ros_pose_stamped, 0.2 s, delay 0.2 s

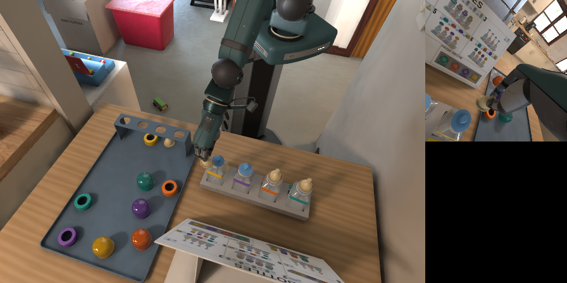R 399 -478 200, 1 -3 -100, 57 -82 4, 0, tips 15 36 124, 16 55 125, 7 44 63. Base. Camera 773 -640 812, -54 26 -80, 42 91 2
pose: {position: {x: 0.3993, y: -0.4777, z: 0.1997}, orientation: {x: 0.955, y: 0.296, z: 0.002, w: 0.018}}
gripper: {position: 0.0000}
thumb: {thumb_x: 0.0152, thumb_y: 0.0364, thumb_z: 0.1240}
index: {index_x: 0.0162, index_y: 0.0552, index_z: 0.1252}
middle: {middle_x: 0.0065, middle_y: 0.0443, middle_z: 0.0633}
base: {forward: 0.0000, left: 0.0000, turn_left: 0.000}

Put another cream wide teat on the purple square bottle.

pose: {position: {x: 0.4370, y: -0.3938, z: 0.2182}, orientation: {x: 0.932, y: 0.362, z: 0.003, w: 0.017}}
gripper: {position: 0.0003}
thumb: {thumb_x: 0.0160, thumb_y: 0.0460, thumb_z: 0.1210}
index: {index_x: 0.0176, index_y: 0.0465, index_z: 0.1219}
middle: {middle_x: 0.0065, middle_y: 0.0442, middle_z: 0.0630}
base: {forward: 0.0002, left: 0.0000, turn_left: 0.000}
